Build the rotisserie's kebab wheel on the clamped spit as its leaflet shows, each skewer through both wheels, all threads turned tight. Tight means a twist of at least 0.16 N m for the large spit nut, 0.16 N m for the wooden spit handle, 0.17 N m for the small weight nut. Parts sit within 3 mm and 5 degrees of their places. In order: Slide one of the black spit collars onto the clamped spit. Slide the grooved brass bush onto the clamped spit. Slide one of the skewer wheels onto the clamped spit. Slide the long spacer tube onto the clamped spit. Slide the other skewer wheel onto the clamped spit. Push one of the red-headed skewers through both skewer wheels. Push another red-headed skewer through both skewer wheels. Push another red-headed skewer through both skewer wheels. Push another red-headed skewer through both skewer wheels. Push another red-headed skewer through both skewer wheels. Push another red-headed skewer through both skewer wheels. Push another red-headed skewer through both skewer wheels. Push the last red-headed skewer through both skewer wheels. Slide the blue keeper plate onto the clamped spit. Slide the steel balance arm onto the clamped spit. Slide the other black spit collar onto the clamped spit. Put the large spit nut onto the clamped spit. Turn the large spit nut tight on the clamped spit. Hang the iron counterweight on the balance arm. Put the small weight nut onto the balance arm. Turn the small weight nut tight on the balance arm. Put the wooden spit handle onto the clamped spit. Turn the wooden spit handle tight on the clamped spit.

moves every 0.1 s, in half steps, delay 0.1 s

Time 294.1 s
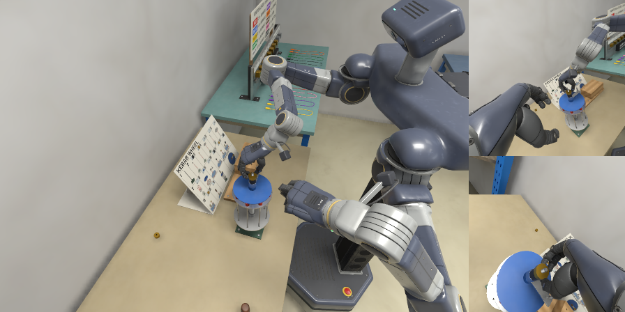C545 R509672398500600499400500506016t507531622i523565624m506559623r490543556l478542551e534612474 L534629337503591541575525439050t514486624i524421626m506420625r490460566l479461560e596650282

R503496487500508500500t510511498i500494499m500498500
Rt510508499i500495499m500498500
R501500498500500500500t510505500i500497500m500500501
hold
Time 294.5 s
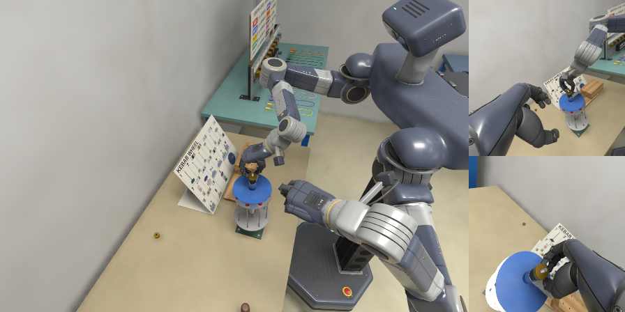C545 R509672398499600500402499521014t505532622i524565625m506558623r490543556l478542551e533612470 L534629337503591541575525439050t514486624i524421626m506420625r490460566l479461560e596650282

Rt510507499i499496499m500499500
hold
Ri499495499
R502500501500500500500
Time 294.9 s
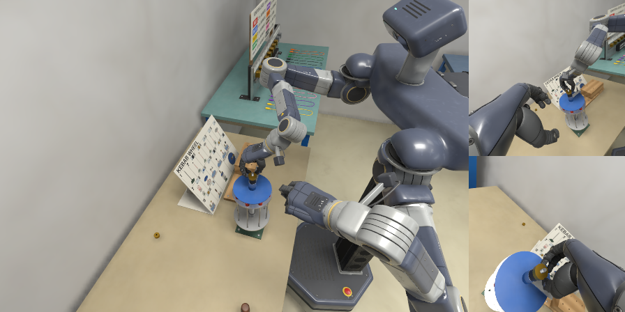C545 R509672398498600500402498521015t506532623i524564625m506558624r490543556l478542551e533612470 L534629336503591542575525439050t514486624i524421626m506420625r490460566l479461560e596650282

hold
hold
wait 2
Rt508505500i500498500m500502501r500499501l500500501
Rt508497501i500503500m500509501r500500503
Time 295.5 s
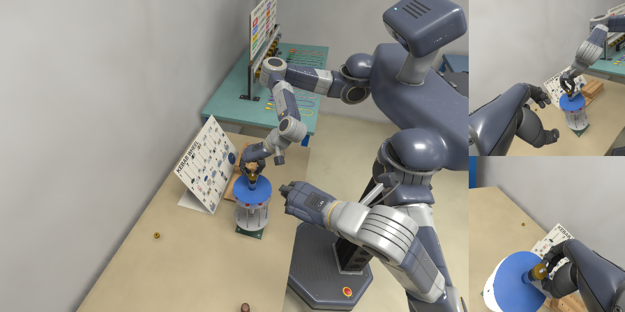C545 R509672399498600500402498520015t507531623i524564625m506558624r490543556l478542551e533612471 L534629336503591542575525439050t514486624i524421626m506420625r490460566l479461560e596650282

Rt508491501i500508500m500514501r500498508l501498504
R502500497t507489501i500509500m500513501r500499505l501497507
Rt506492501i500506500
Rt504495500r500500502
